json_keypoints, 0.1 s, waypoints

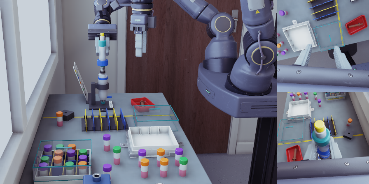R 578 -26 222, 2 77 -64, 100 -3 -1, 25. L 458 176 271, -1 0 -100, -34 -94 0, 50. Base. Camera 608 1309 528, -12 -94 -33, -99 12 3
{"right": {"points": [575.8, -118.1, 298.5, 556.1, -25.3, 221.7, 600.7, -26.8, 221.4]}, "left": {"points": [458.6, 176.0, 391.1, 445.6, 142.9, 271.3, 469.5, 208.9, 271.0]}, "base": [0.0, 0.0, 0.000]}

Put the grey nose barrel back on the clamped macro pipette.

{"right": {"points": [574.8, -118.2, 270.0, 568.2, -25.7, 193.2, 588.2, -26.5, 193.0]}, "left": {"points": [457.9, 176.4, 391.7, 446.6, 143.4, 271.6, 470.1, 209.5, 271.7]}, "base": [-0.1, 0.1, 0.000]}
